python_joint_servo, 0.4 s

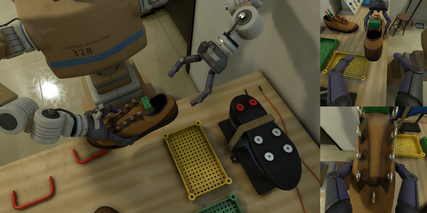R joints 137 16 -141 87 10 41 -157, 483 -13 151, 2 74 -67, 100 -3 -1, 78, tips 0 -47 146, 0 48 147. L joints 145 43 -135 88 -11 59 -172, 479 175 228, 7 -80 -60, -99 -12 4, 98, tips 0 57 146, 0 -57 147. Torso joints 300. Base. Camera 800 -12 794, -45 15 -88, 42 91 -5
right.servo_j([2.396, 0.282, -2.465, 1.511, 0.182, 0.717, -2.744])
right.gripper.move(0.078)
right.move_thumb(0.000, -0.047, 0.146)
right.move_index(0.000, 0.048, 0.147)
left.servo_j([2.537, 0.753, -2.359, 1.532, -0.196, 1.032, -3.002])
left.gripper.move(0.098)
left.move_thumb(0.000, 0.057, 0.146)
left.move_index(0.000, -0.057, 0.147)
torso.move(0.300)
base.move(0.000, 0.000, 0.000)

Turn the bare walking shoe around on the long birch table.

right.servo_j([2.538, 0.344, -2.300, 1.625, -0.123, 0.541, -2.561])
right.gripper.move(0.063)
right.move_thumb(0.000, -0.017, 0.141)
right.move_index(0.000, 0.000, 0.134)
left.servo_j([2.723, 0.839, -2.417, 1.688, -0.511, 0.893, -2.974])
left.gripper.move(0.066)
left.move_thumb(0.000, 0.045, 0.146)
left.move_index(0.000, -0.037, 0.137)
